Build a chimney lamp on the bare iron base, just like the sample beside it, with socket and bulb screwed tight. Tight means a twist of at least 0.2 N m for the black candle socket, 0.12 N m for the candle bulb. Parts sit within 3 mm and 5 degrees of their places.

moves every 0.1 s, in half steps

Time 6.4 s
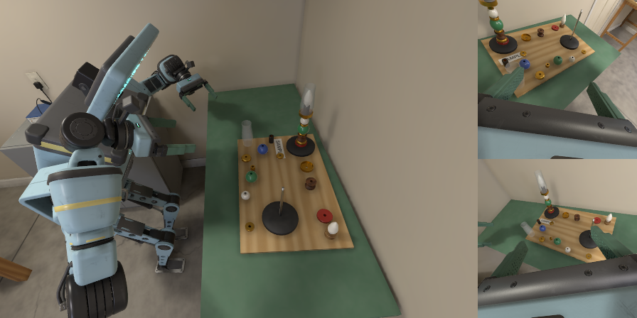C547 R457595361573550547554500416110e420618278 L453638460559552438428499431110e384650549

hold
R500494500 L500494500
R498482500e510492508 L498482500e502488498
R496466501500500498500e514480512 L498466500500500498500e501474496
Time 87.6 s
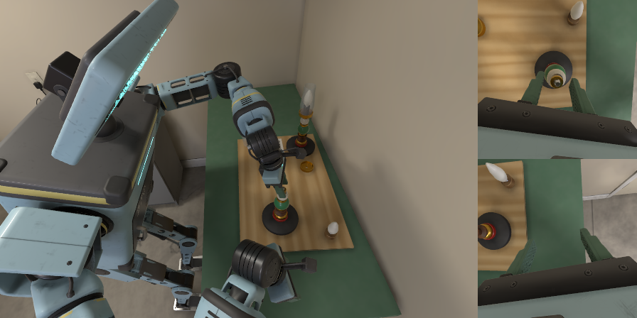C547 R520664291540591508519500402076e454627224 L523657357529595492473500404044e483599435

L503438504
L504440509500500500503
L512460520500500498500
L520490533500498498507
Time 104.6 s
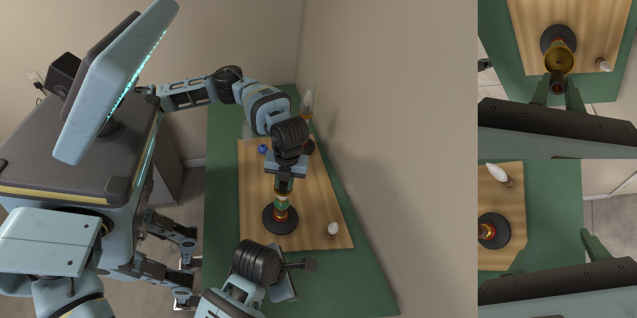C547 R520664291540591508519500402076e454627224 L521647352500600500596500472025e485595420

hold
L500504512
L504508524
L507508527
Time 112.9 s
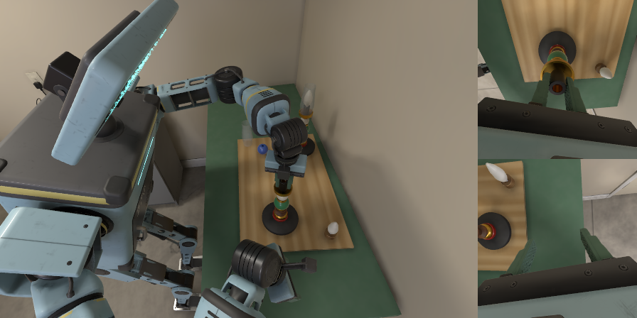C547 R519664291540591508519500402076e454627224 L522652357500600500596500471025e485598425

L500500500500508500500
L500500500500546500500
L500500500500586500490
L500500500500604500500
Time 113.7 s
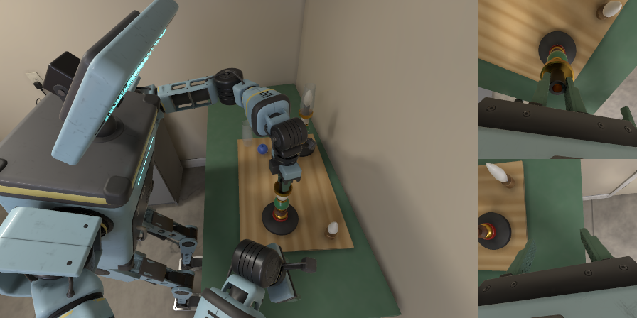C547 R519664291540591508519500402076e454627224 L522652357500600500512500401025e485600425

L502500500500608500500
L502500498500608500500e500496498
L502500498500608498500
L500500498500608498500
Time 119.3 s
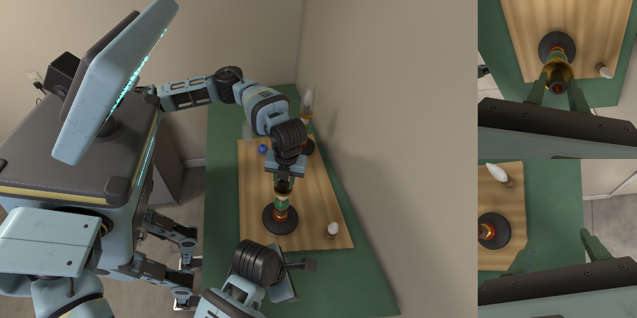C547 R519664291540591508519500402076e454627224 L522652357501600500596500471035e485598425

hold
L500500500500500502482
hold
hold
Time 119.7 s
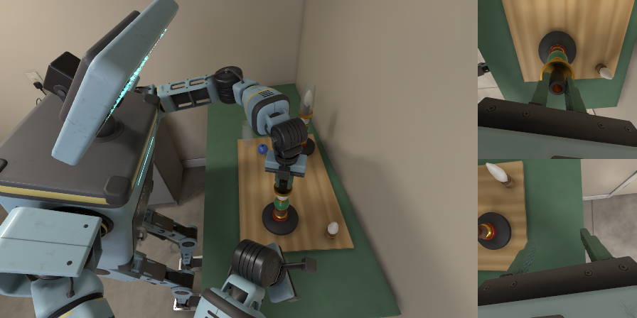C547 R519664291540591508519500402076e454627224 L522652357500600500596500471025e485598425

hold
L500500500500508500500
L500500500500546500500
L500500500500586500500
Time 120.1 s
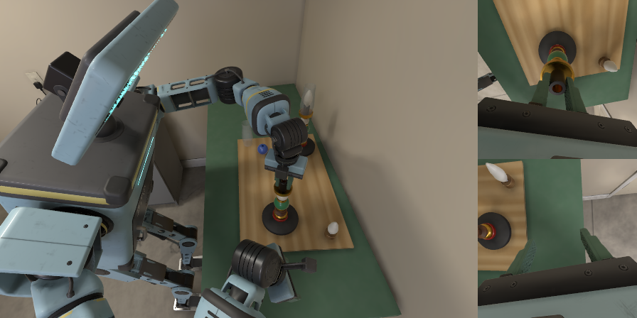C547 R519664291540591508519500402076e454627224 L522652357500600500586500449025e485599425

L500500500500604498500
L500500500500608498500
L500500500500610498500
L500500500500608498500
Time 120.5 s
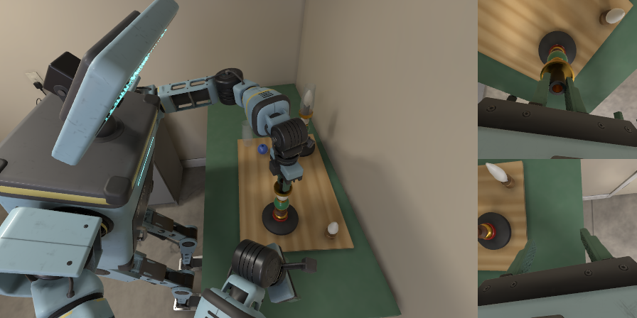C547 R519664291540591508519500402076e454627224 L522652357499600500522500402025e485600425

L500500500500608498500
L500500500500608498500
L502500498500608498500
L502500498500608498500
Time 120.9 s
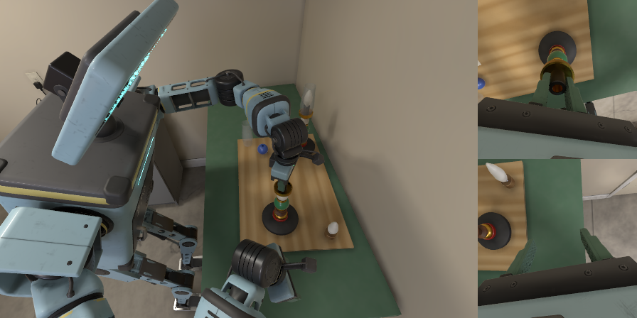C547 R519664291540591508519500402076e454627224 L522652357500600501444500417025e485601425

L500500498500608498500
L500500500500610498500e500496502
L500500500498608500500
L500500498500608500500
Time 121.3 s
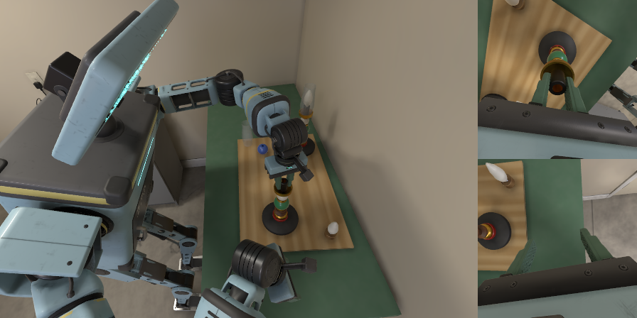C547 R519664291540591508519500402076e454627224 L522652357500600501401500485025e485601425

L500500498500608500500
L500500498498608500500
L500500498498608500500
L500500498500608500500
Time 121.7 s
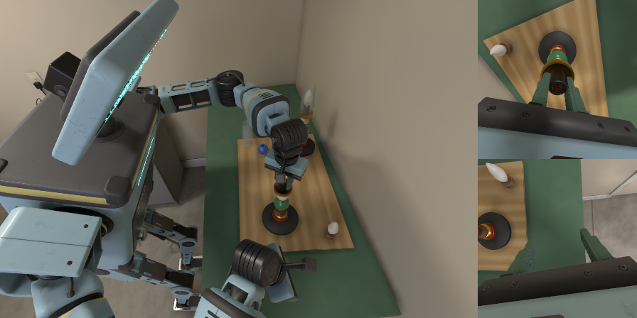C547 R519664291540591508519500402076e454627224 L522652357500600501422500562025e485601425

L500500498500610500500
L500500498500608500500
L500500498500608500500
L500500500500608500500
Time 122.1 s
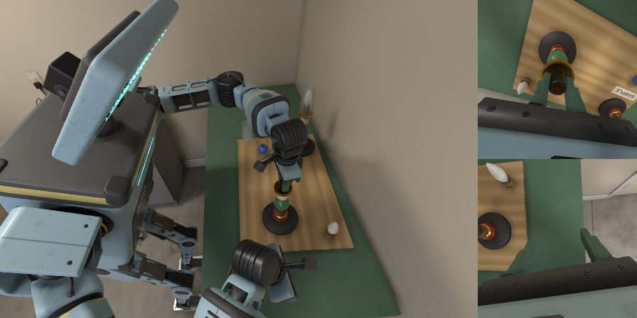C547 R519664291540591508519500402076e454627224 L522652357500600500492500600025e485602425

L500500500500608500500
L500500500500608500500
L500500498500608500500
L500500498500600500500
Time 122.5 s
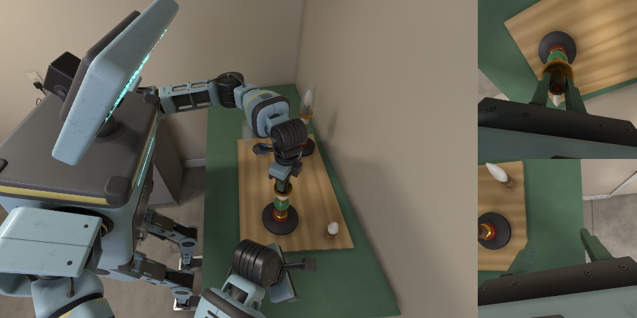C547 R519664291540591508519500402076e454627224 L522652357500600500567500574025e485603425

L500500500500564500500
hold
hold
hold
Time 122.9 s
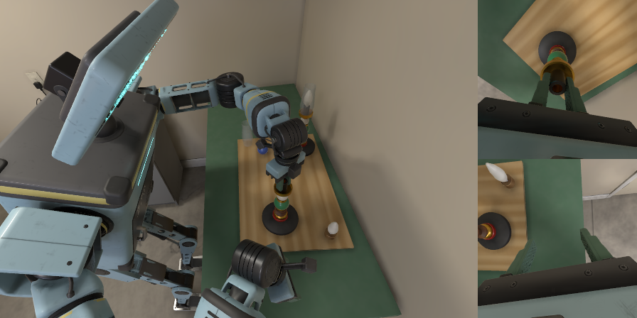C547 R519664291540591508519500402076e454627224 L522652357500600500580500560025e485603425

L500500500500500500510
hold
hold
hold
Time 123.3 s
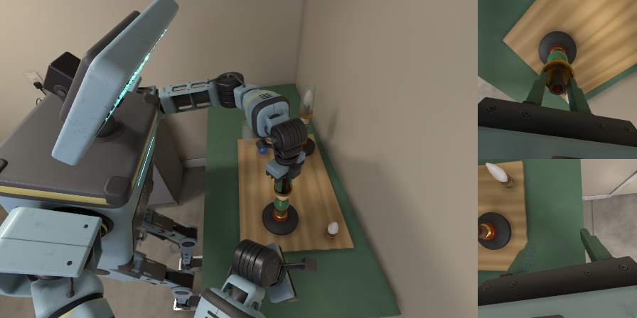C547 R519664291540591508519500402076e454627224 L522652357500600500580500560035e485603425

L500500500500474500500
L500500500500432500500e500492500
L500500500500402500500
L500500500500394500500
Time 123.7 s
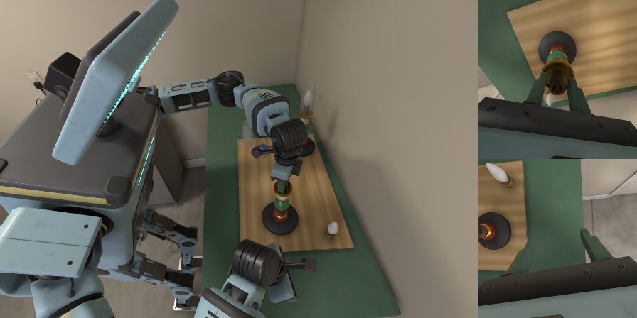C547 R519664291540591508519500402076e454627224 L522652357500600500537500593035e485602425

L500500500498392500500
L500500500498392500500
L500500500500392500500
L500500498500392500500
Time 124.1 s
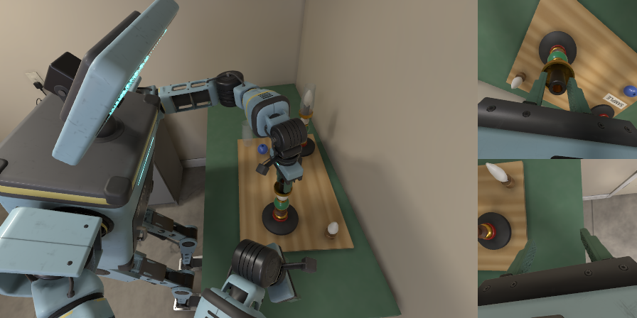C547 R519664291540591508519500402076e454627224 L522652357500600500457500590035e485602425

L500500500500392500500
L500500500500392500500
L500500500498392500500
L500500500498392500500
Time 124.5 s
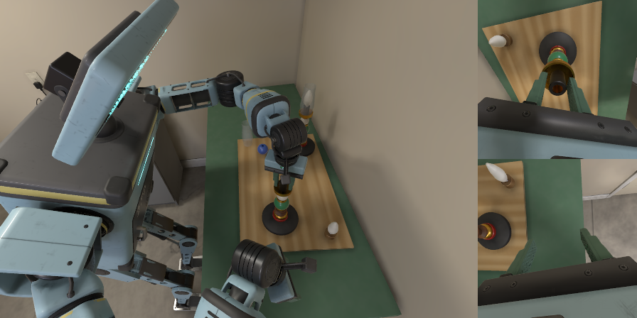C547 R519664291540591508519500402076e454627224 L522652357500600500408500540035e485602425

L500500500500392502500e498492500
L500500500500392502500
L500500500500392500500
L500502500500392500500
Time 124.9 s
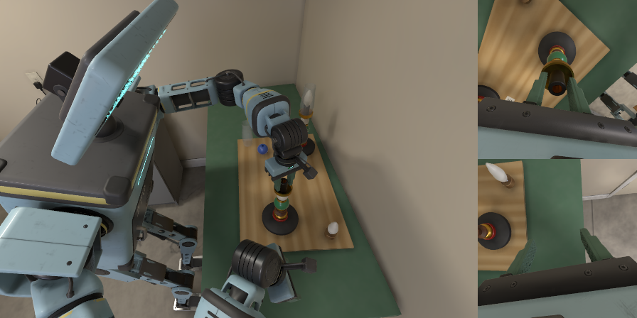C547 R519664291540591508519500402076e454627224 L522653357500600500408500460035e485601425

L500500500500392500500
L500498500500392500500
L500498500500392500500
L500500500500392500500
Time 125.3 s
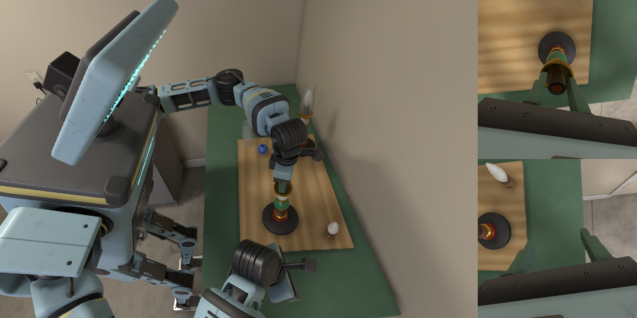C547 R519664291540591508519500402076e454627224 L522652357500600500476500403035e485600425

L500500500500392500500
L500500500500392500500
L500500500500392500500e500488498
L500500500500392500500
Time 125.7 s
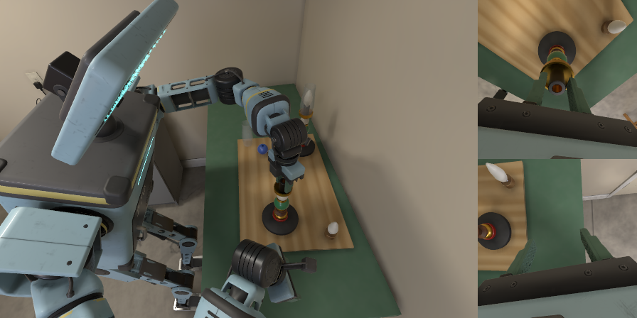C547 R519664291540591508519500402076e454627224 L522652357500600500555500416035e485599425

L500500500500390500500
L500500500500390502500
L500500500500418500500
L500500500500460500500
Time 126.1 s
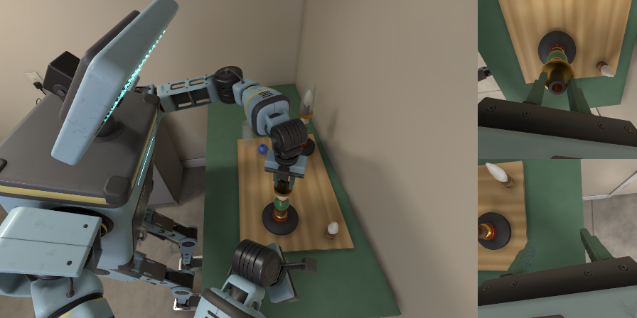C547 R519664291540591508519500402076e454627224 L522653357500600500595500469035e485598425

hold
hold
L500500500500502500482
hold
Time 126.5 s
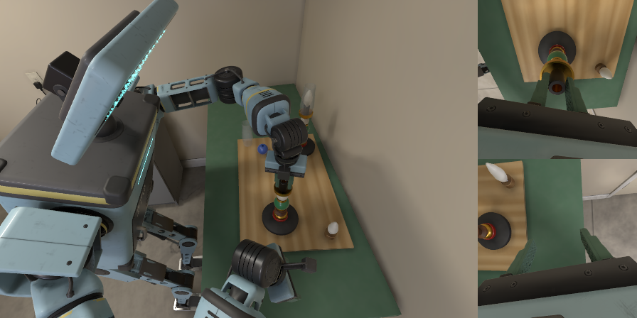C547 R519664291540591508519500402076e454627224 L522652357500600500596500471027e485598425

hold
hold
L500500500500524500500
L500500500500568500500
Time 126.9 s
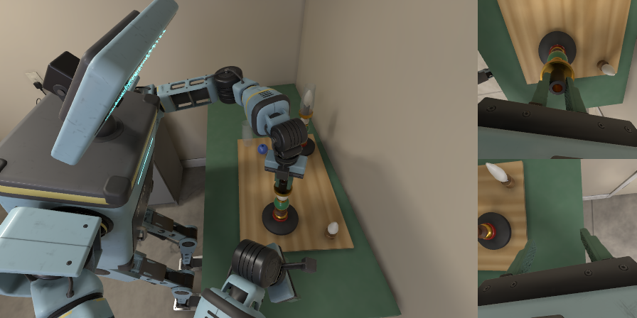C547 R519664291540591508519500402076e454627224 L522652357500600500590500457025e485598425

L500500500500598500490
L500500500500606500500
L502500500500608500500
L502500500500608500500
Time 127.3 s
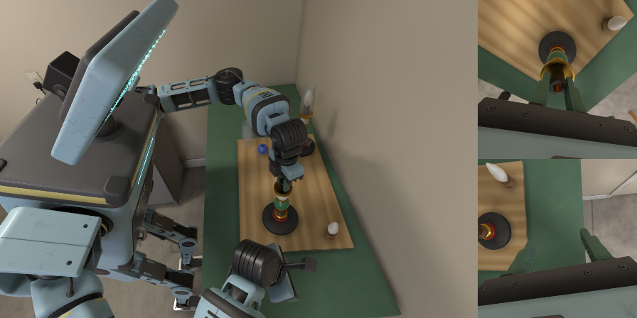C547 R519664291540591508519500402076e454627224 L522652357500600500541500409025e485599425

L502500500500608500500
L502500500500608500500
L502500500500608500500
L502500500500610500500
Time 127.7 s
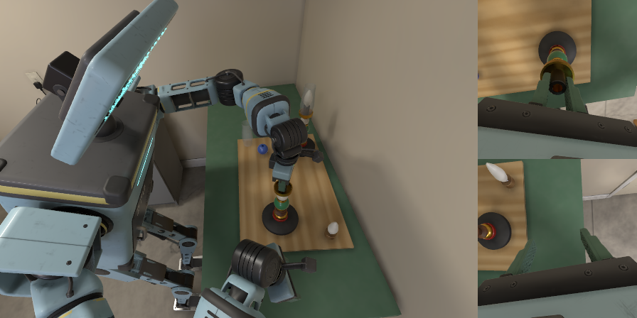C547 R519664291540591508519500402076e454627224 L522652357500600500462500408025e485600425

L502500498500610500500
L502500498500608498500
L502500498500608498500
L502500498500608500500
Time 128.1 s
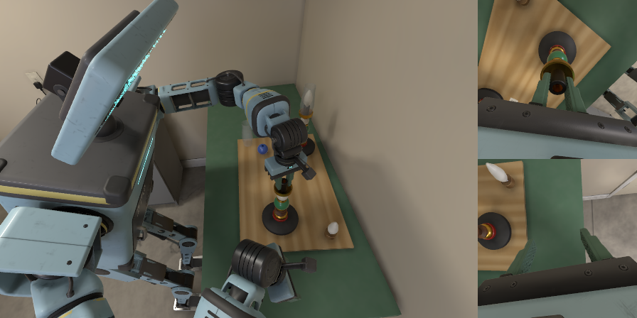C547 R519664291540591508519500402076e454627224 L522652357500600500403500475025e485601425

L500500498500608500500
L500500498500608498500
L500500498500608500500
L500500498500608500500
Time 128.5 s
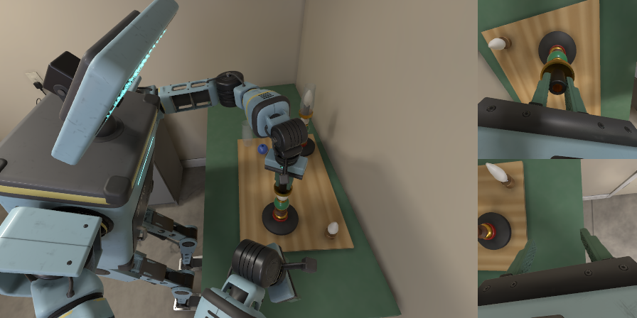C547 R520664291540591508519500402076e454627224 L522652357500600500416500554025e485602425

L500500498500610500500e498496502
L500502498500610500500
L500502498500608500500
L500500498500608500500
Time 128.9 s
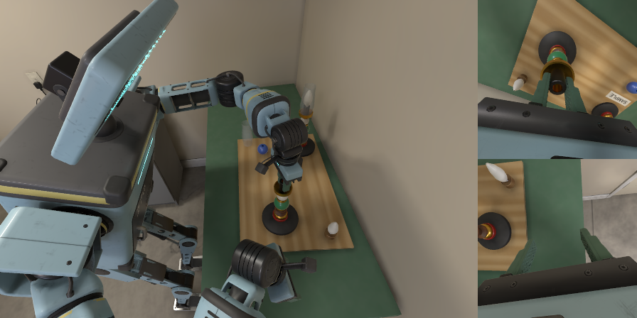C547 R519664291540591508519500402076e454627224 L522653357500600500472500596025e485602425

L500500498500608500500
L500502498500608500500
L500500500500610500500
L500500500500608500500
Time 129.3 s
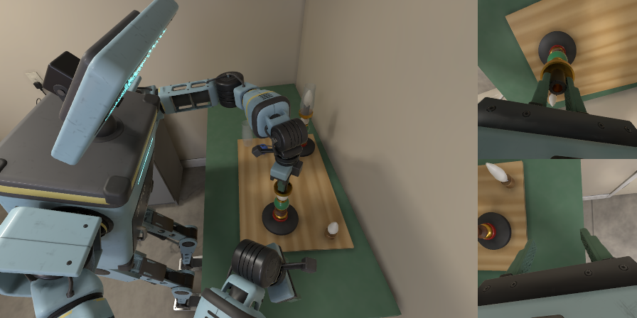C547 R519664291540591508519500402076e454627224 L522653357500600500560500580025e485602425

L500500500500584500500
L500500500500540500500
L500500500500510500500
hold
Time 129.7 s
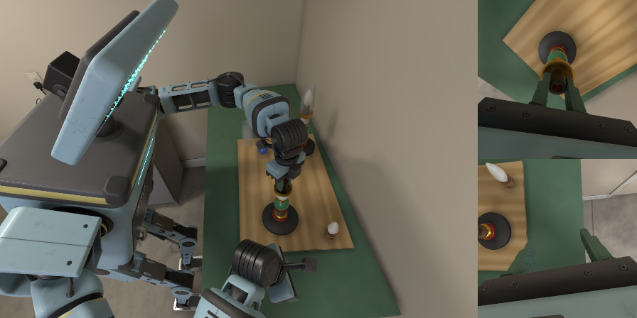C547 R519664291540591508519500402076e454627224 L522653357500600500580500560025e485603425

hold
L500500500500500500510
hold
hold
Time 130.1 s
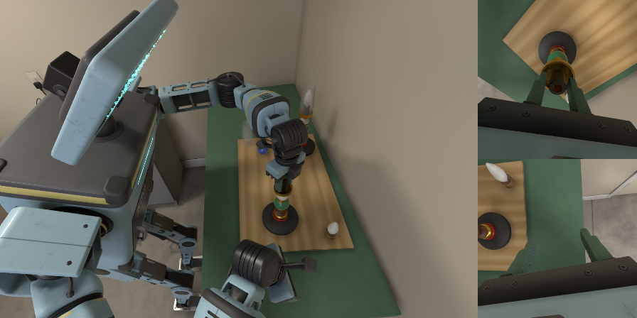C547 R519664291540591508519500402076e454627224 L522653357500600500580500560035e485603425

hold
L500500500500474500500
L500500500500430500500
L500500500500402500500
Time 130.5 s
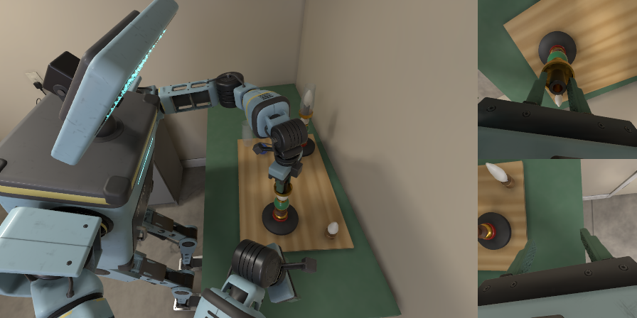C547 R519664291540591508519500402076e454627224 L522653357500600500555500584035e485603425

L500500500500394500500
L500500500500392500500e500494500
L500500500498392500500
L500500500498392500500
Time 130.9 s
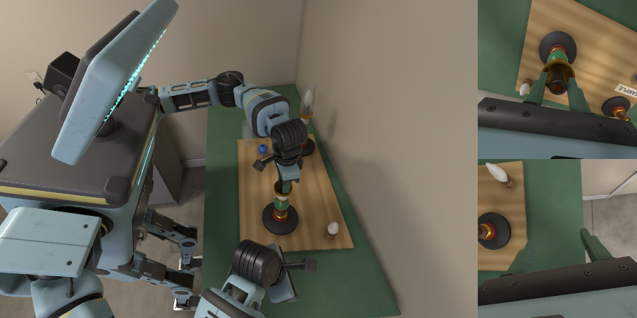C547 R519664291540591508519500402076e454627224 L522653357500600500477500597035e485602425

L500500500500392500500
L500500500500392500500
L500500500500392500500
L500500500500392500500
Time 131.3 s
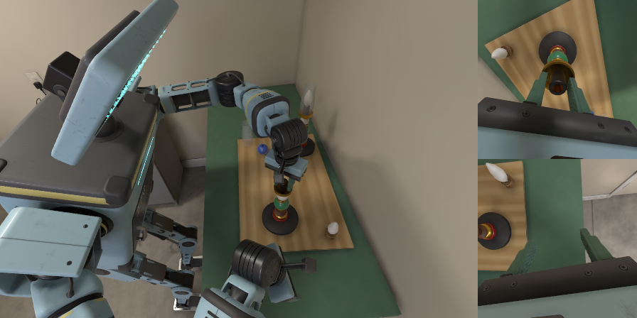C547 R519664291540591508519500402076e454627224 L522653357500600500413500549035e485602425

L500500500500392500500
L500500500500392500500e498492502
L500500500498392500500
L500500500498392500500
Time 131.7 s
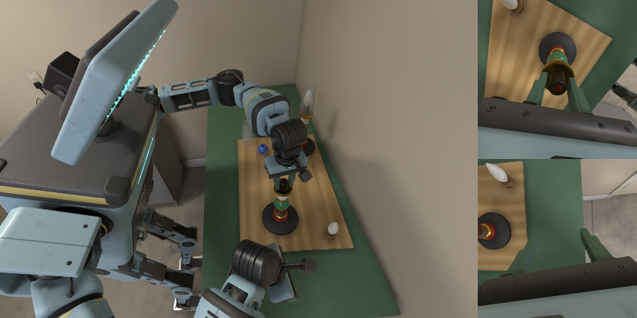C547 R519664291540591508519500402076e454627224 L522653357500600500405500470035e485601425

L500502500500392500500
L500500500500392500500
L500500500500392500500
L500500500500392500500
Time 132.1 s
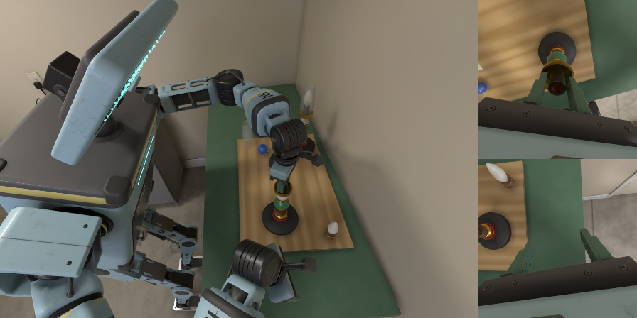C547 R519664291540591508519500402076e454627224 L522653357500600500448500414035e485601425

L500500500500392502500
L500498500500390500500
L500500500500392500500e500490500
L500500500500392500500
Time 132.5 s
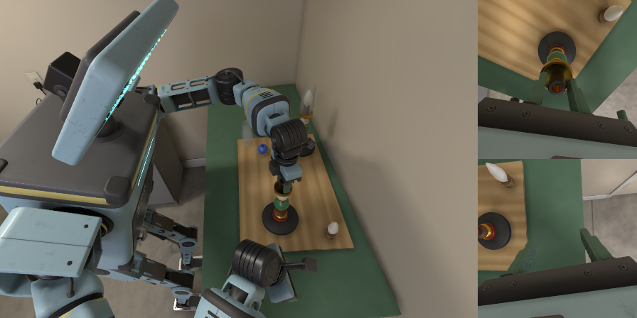C547 R519665291540591508519500402076e454627224 L522653357500600500537500407035e485600425

L500500500500392500500
L500500500498392500500
L500500500498392500500
L500500500500416500500
